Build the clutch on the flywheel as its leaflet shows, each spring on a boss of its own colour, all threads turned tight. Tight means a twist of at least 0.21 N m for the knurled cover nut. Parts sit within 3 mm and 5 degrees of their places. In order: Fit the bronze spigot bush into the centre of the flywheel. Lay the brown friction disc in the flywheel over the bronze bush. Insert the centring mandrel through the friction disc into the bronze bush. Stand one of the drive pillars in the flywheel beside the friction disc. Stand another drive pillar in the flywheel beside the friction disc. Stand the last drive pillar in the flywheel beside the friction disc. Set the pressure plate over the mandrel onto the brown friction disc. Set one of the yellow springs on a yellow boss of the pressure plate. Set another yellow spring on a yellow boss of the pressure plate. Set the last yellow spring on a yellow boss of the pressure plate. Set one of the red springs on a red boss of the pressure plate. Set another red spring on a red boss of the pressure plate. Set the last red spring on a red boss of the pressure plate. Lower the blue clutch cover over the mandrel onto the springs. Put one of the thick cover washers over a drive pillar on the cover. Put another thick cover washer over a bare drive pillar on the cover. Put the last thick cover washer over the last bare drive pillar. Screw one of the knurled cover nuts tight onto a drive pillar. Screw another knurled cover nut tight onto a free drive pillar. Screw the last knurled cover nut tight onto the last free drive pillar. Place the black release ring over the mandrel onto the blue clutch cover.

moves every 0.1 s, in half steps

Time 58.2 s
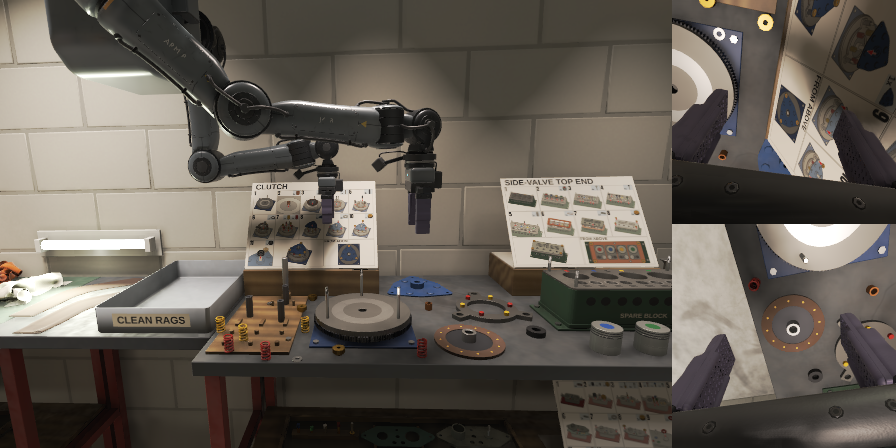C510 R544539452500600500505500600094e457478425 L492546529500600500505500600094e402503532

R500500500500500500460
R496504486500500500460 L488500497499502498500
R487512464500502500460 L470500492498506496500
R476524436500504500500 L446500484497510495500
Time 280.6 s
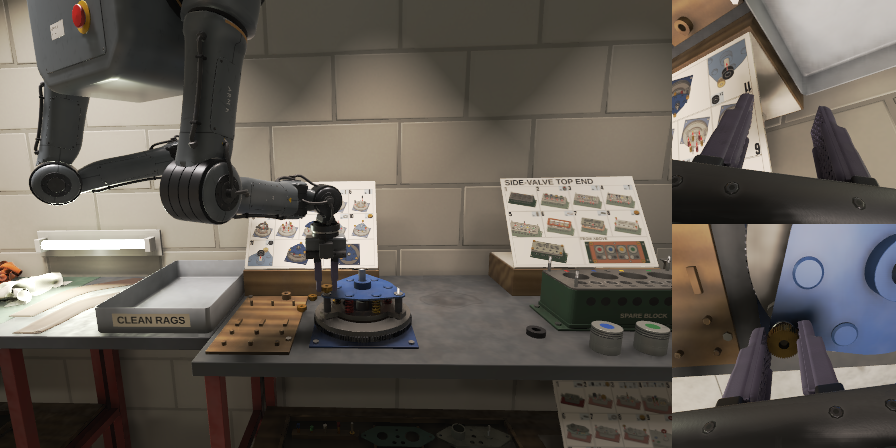C510 R491578464500600500600500496026e448511393 L411542538522595524425500566053e334510469

R501498502500600500500
R500498500500592500510
R500498500500558500500
R500498500500524500500
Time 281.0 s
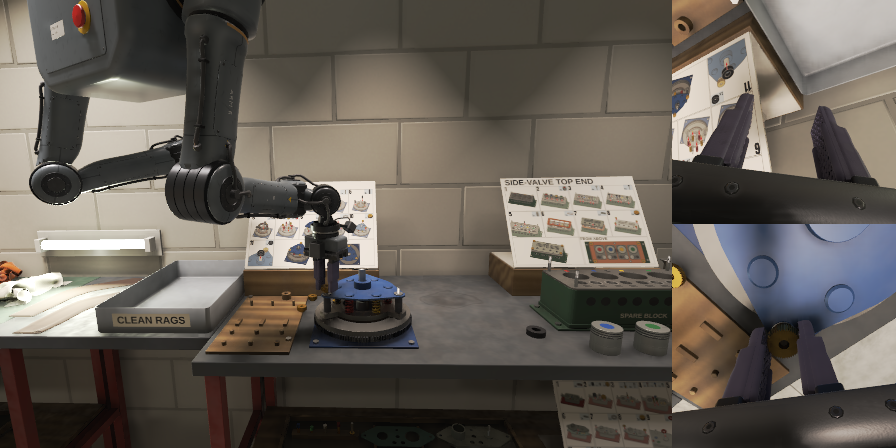C510 R491578464500600500583500444026e448511396 L411542538522595524425500566053e334510469

hold
hold
R500500500
hold
hold
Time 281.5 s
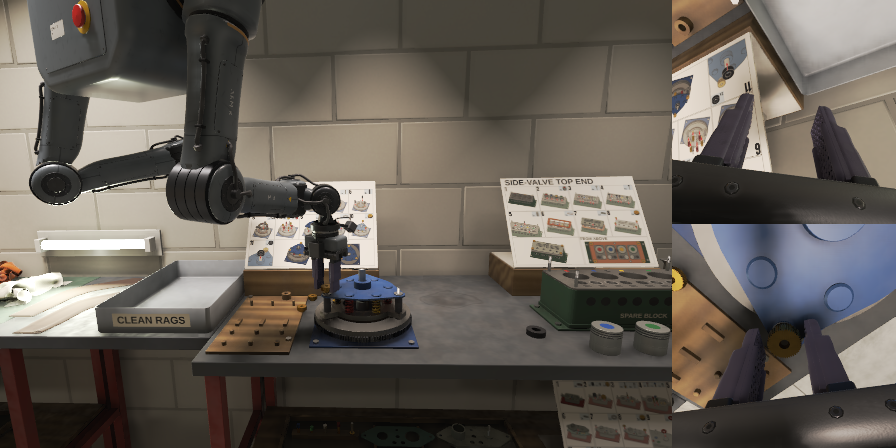C510 R491578464500600500582500443036e448511396 L411542538522595524425500566053e335510469

hold
R500500500500456500500
R500500500500414500500
R501500497500402500500
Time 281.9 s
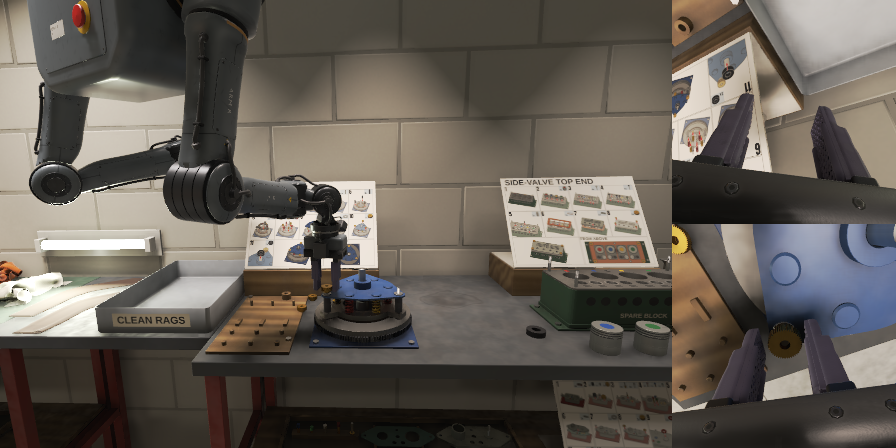C510 R491578464500600500598500481036e448511394 L411542538522595524425500566053e334510469

R500498500500400500500
R500500500500400500500
R502500499503402501500
R500500500503402501500
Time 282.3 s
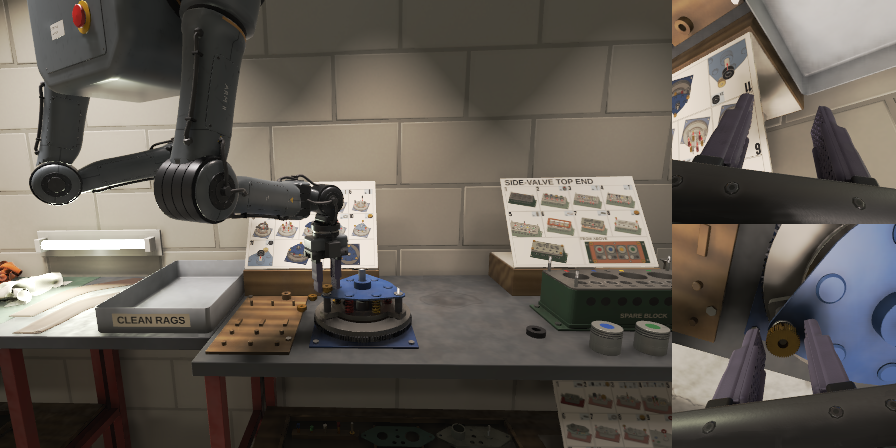C510 R491578464499600500584500555036e447510390 L411542538522595524425500566053e335510469

R498500501500402500500
R500500500500402500500
R502500499500402500500
R500500500500400500500
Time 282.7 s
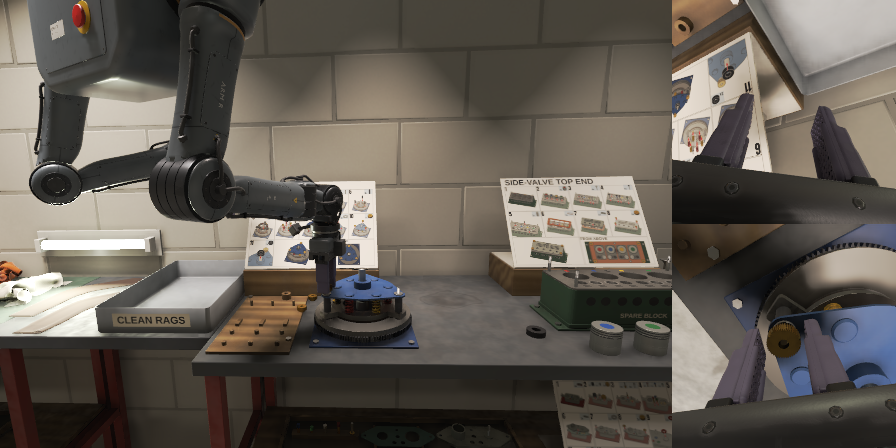C510 R491578464500600500522500598036e446509388 L411542538522595524425500566053e335510469

R501498502502400499500
R501498502503402501500
R498500501500402500500
R500502500500400500500
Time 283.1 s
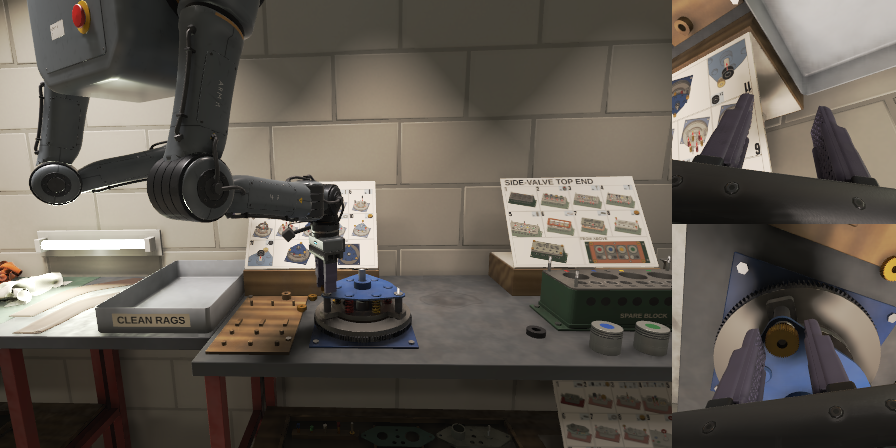C510 R491578464500600500448500585036e446509387 L411542538522595524425500566053e334510469

R502500499500400500500
R498500501500402500500
R500500500500402500500
R502500499500402500500
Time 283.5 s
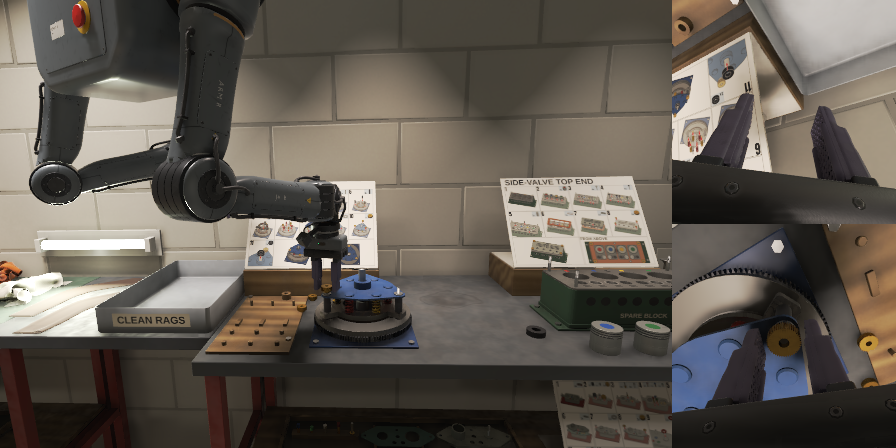C510 R492578464500600500403500525036e447510388 L411542538522595524425500566053e334510469

R500500500500402500500
R498500501500400500500
R500500500500400500500
R500500500500402500500e520508519
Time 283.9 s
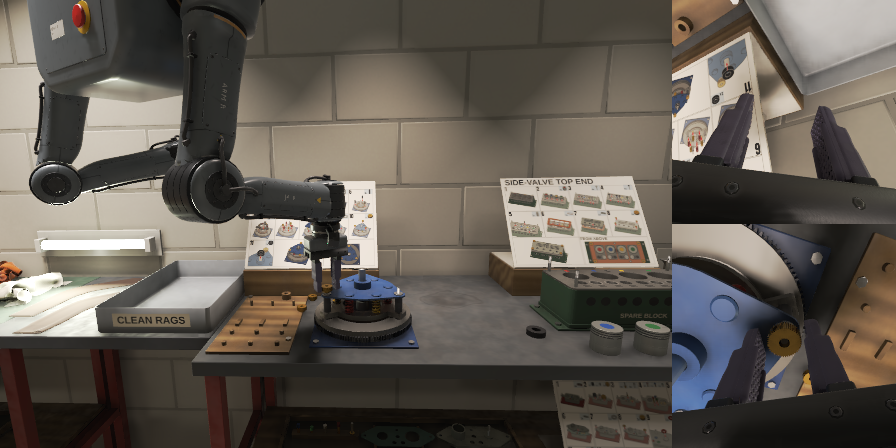C510 R491578464500600500413500451036e449510391 L411542538522595524425500566053e334510469

R500500500500408500464
R502500499500442500500
R500502500498478501500
R498502501
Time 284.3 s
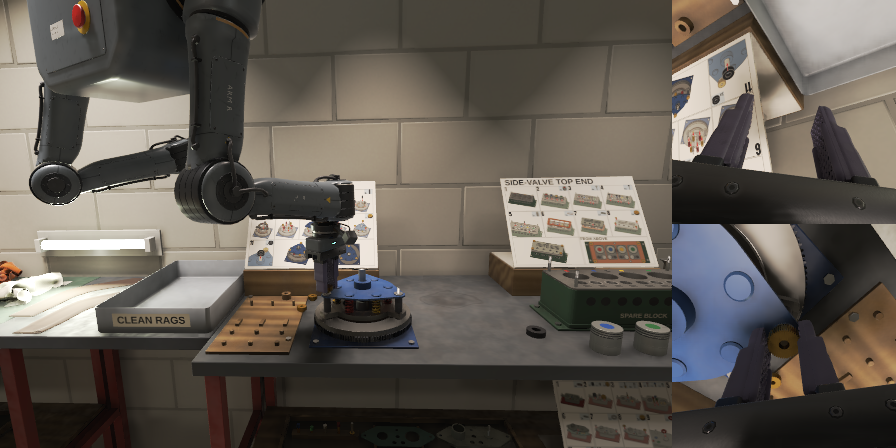C510 R492578464500600500437500422027e452511393 L411542538522595524425500566053e334510469

R499502503500500500500
hold
hold
hold
hold
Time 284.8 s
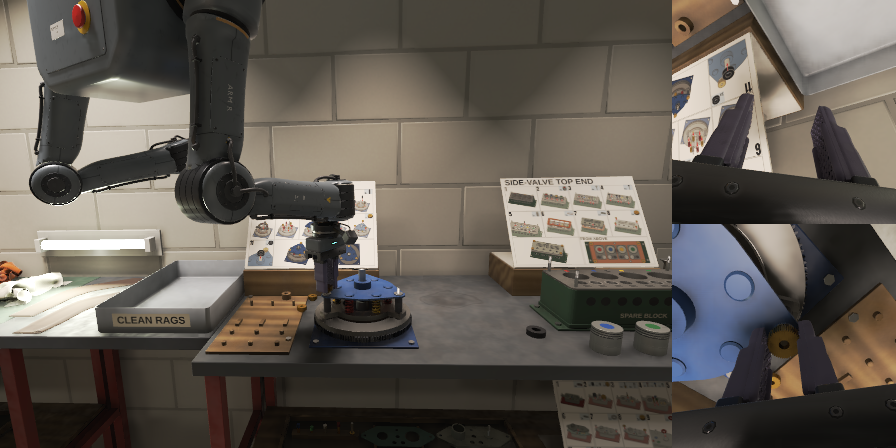C510 R492578464500600500437500422026e452511393 L411542538522595524425500566053e334510469

R499502503500544500500
R499502503500586500500
R499502503500602500500
R499502503500604500500
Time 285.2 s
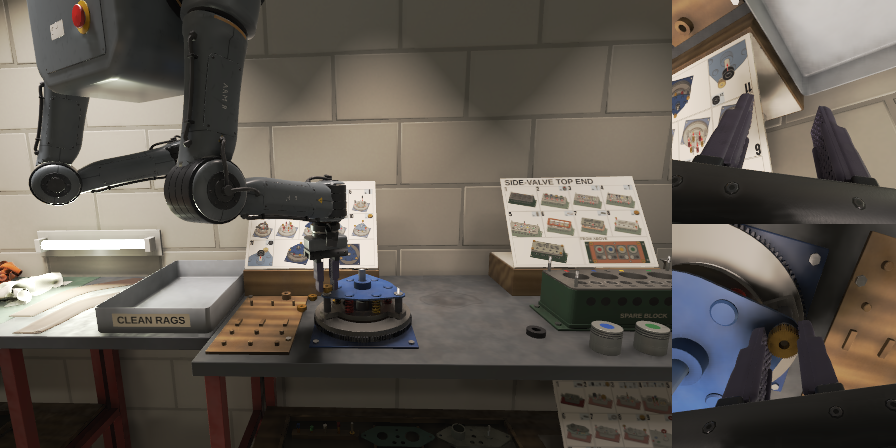C510 R491578464500600500404500472026e450511391 L411542538522595524425500566053e334510469

R499502503501602502500
R499502503500602500500
R500500504500604500500
R502500504502604499500
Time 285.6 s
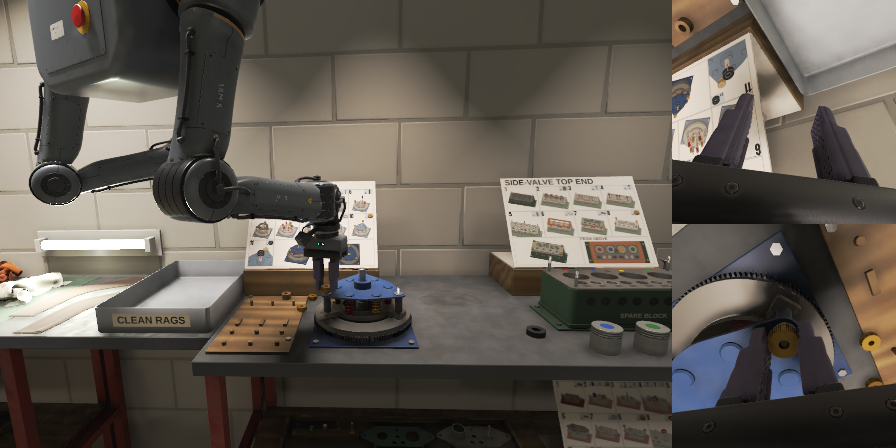C510 R491578464500600499411500546026e447510389 L410542538522595524425500566053e334510469

R502500504502602499500
R502500504502604499500
R502500504502604499500
R502500504502602499500
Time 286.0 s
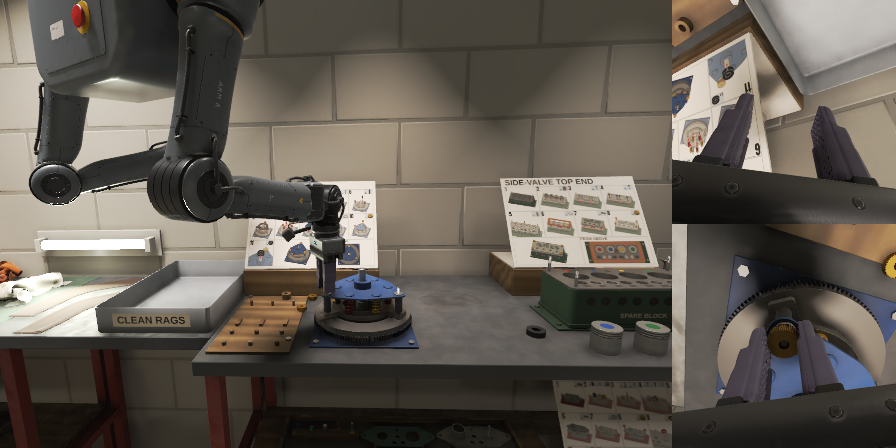C510 R491578464500600500469500595026e446509388 L410542538522595524425500566053e334510469

R501500502500602500500
R501500502500602500500
R503500501500602500500
R503500501500602500500
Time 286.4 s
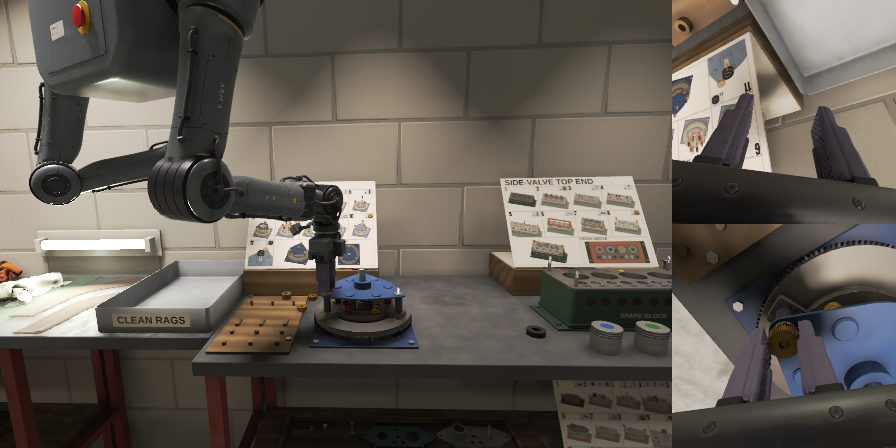C510 R491578464499600500544500590026e446509388 L410542538522595524425500566053e334510469

R503500501500600500500
R503500501500600500500
R502500499500602500500
R500500500500602500500
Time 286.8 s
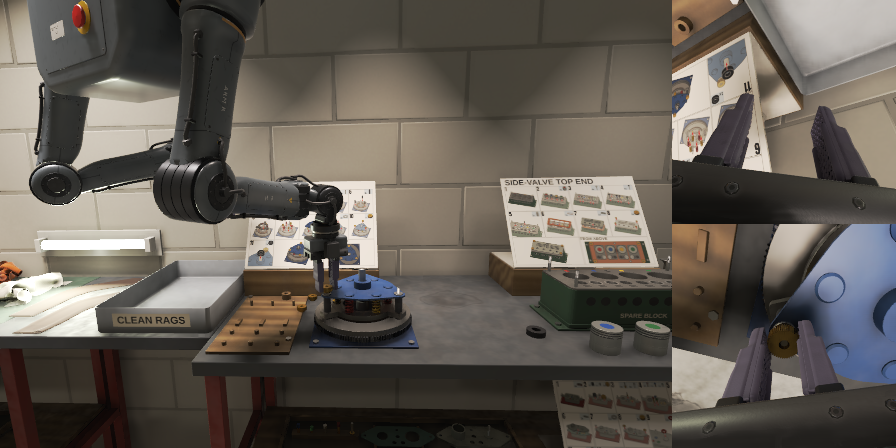C510 R491578464500600500594500533026e446510391 L410542538522595524425500566053e334510469

R500500500500600500500
R500500500500598500500
R500500500498600501500e506504517
R500500500500594500510
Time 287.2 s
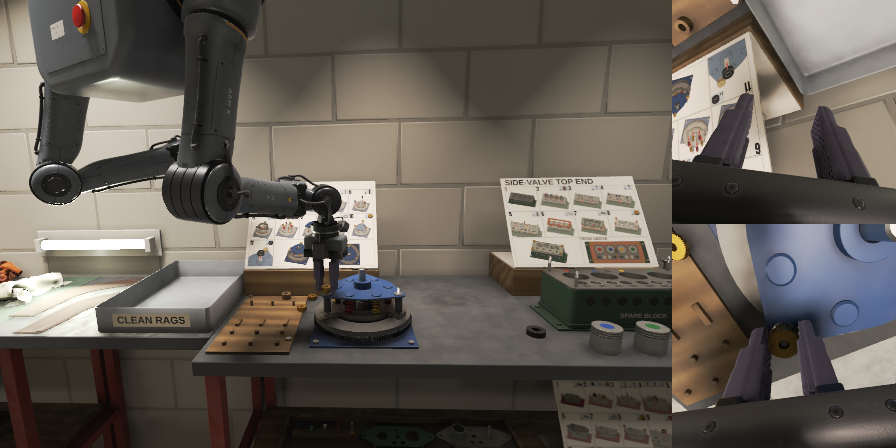C510 R492578464500600500591500459026e447511395 L411542538522595524425500566053e334510469

R500500500500558500500
R500500500500522500500
hold
hold
hold
